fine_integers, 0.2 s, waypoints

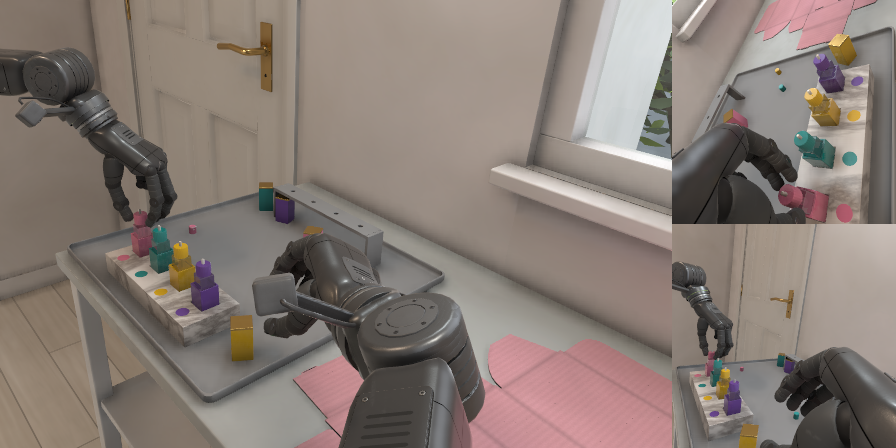R 431 -184 159, -9 71 -70, 66 57 50, 36, tips 15 21 124, 21 72 125, 4 72 125, -12 73 122, -28 75 109. L 457 195 99, 0 0 -100, -63 78 0, 23, tips 15 -28 124, 24 -66 126, 6 -66 125, -10 -41 61, -22 -40 54. Base. Camera 149 -551 472, 62 65 -44, 74 -67 5
43058,-18420,15852,-8771,-24640,-9843,3648,1501,2085,12446,2095,7235,12545,409,7231,12535,-1242,7301,12175,-2763,7481,10939,45727,19547,9901,10480,-29611,-74,2329,1526,-2793,12437,2379,-6617,12569,608,-6627,12502,-988,-4066,6068,-2176,-3989,5448,0,0,0

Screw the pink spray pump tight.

43041,-18418,15866,-8768,-24637,-9852,3662,1513,2053,12451,2092,7194,12566,408,7225,12539,-1245,7294,12177,-2750,7511,10937,45720,19469,9902,16282,-26843,-83,2376,1529,-2715,12438,2357,-6622,12568,606,-6642,12500,-1000,-4040,6184,-2086,-3935,5765,-3,-4,-1
